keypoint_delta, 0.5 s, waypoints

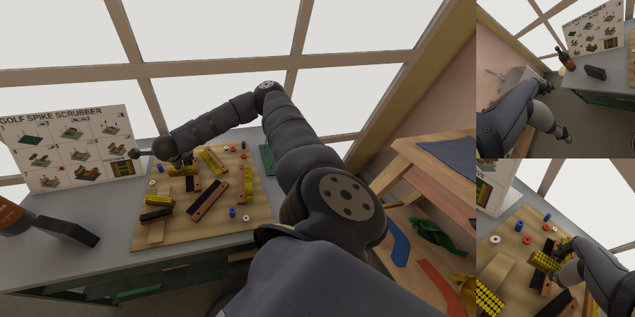R -223 481 435, -1 100 0, -13 0 99, 17, tips 15 30 124, 24 63 125, 6 63 125, -10 41 57, -21 41 52. L -463 141 -108, 0 100 0, 79 0 -61, 96, tips 15 12 123, 21 -106 124, 4 -106 125, -13 -107 122, -28 -104 102. Base. Head -52 44. Camera 603, 0 70 71, 100 0 0

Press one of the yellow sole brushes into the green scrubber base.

R618471536499500515503500485t502517494i499492497m500491496r500503498l500500500 L499500499 B501500500
